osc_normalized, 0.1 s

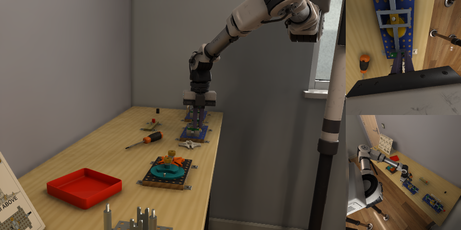R 538 204 58, 0 1 -100, -89 -46 -1, 8. Base. Camera 108 1233 350, 45 -87 -23, -88 -46 3

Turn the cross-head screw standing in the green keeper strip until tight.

[0.000, 0.000, 0.000, -0.007, 0.004, -0.328, 1.00, 0.000, 0.000, 0.000]
